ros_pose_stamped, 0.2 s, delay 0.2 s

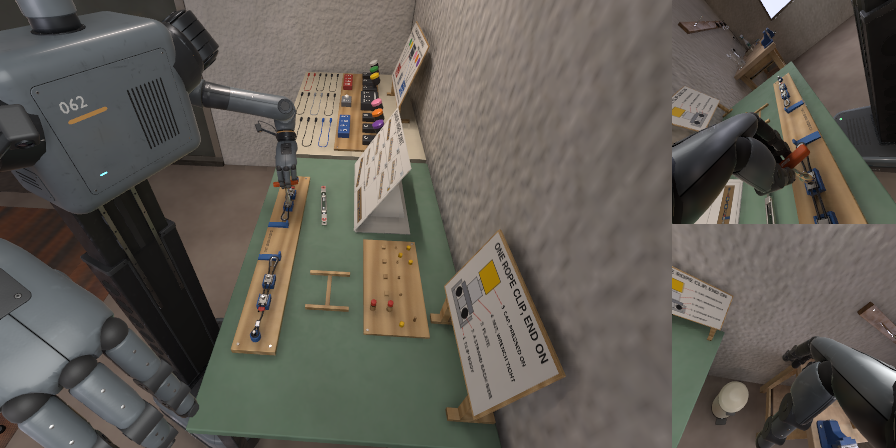R 476 -284 532, 0 0 -100, 100 0 0, 96, tips 17 -13 122, 29 106 123, 6 107 125, -18 107 121. L 98 430 133, 1 0 -100, -57 82 0, 9, tips 16 -33 124, 25 -59 126, 6 -57 125, -13 -41 64. Base. Camera 671 -299 794, -34 65 -68, 88 47 2
right_pose: {position: {x: 0.4762, y: -0.2844, z: 0.5317}, orientation: {x: -0.707, y: -0.707, z: 0.000, w: 0.001}}
right_gripper: {position: 0.0960}
right_thumb: {thumb_x: 0.0168, thumb_y: -0.0127, thumb_z: 0.1219}
right_index: {index_x: 0.0291, index_y: 0.1060, index_z: 0.1235}
right_middle: {middle_x: 0.0056, middle_y: 0.1070, middle_z: 0.1246}
right_ring: {ring_x: -0.0180, ring_y: 0.1068, ring_z: 0.1211}
left_pose: {position: {x: 0.0982, y: 0.4304, z: 0.1331}, orientation: {x: -0.300, y: 0.954, z: 0.000, w: 0.005}}
left_gripper: {position: 0.0086}
left_thumb: {thumb_x: 0.0157, thumb_y: -0.0329, thumb_z: 0.1236}
left_index: {index_x: 0.0245, index_y: -0.0587, index_z: 0.1256}
left_middle: {middle_x: 0.0056, middle_y: -0.0574, middle_z: 0.1246}
left_ring: {ring_x: -0.0132, ring_y: -0.0406, ring_z: 0.0637}
base: {forward: 0.0000, left: 0.0000, turn_left: 0.000}

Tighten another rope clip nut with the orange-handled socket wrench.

right_pose: {position: {x: 0.4769, y: -0.2829, z: 0.5320}, orientation: {x: -0.707, y: -0.707, z: 0.000, w: 0.000}}
left_pose: {position: {x: 0.0987, y: 0.4320, z: 0.1318}, orientation: {x: 0.109, y: 0.994, z: 0.000, w: 0.004}}
left_gripper: {position: 0.0000}
left_thumb: {thumb_x: 0.0188, thumb_y: -0.0542, thumb_z: 0.1167}
left_index: {index_x: 0.0236, index_y: -0.0454, index_z: 0.1208}
left_middle: {middle_x: 0.0056, middle_y: -0.0498, middle_z: 0.1210}
left_ring: {ring_x: -0.0132, ring_y: -0.0406, ring_z: 0.0597}
base: {forward: 0.0000, left: 0.0001, turn_left: 0.000}
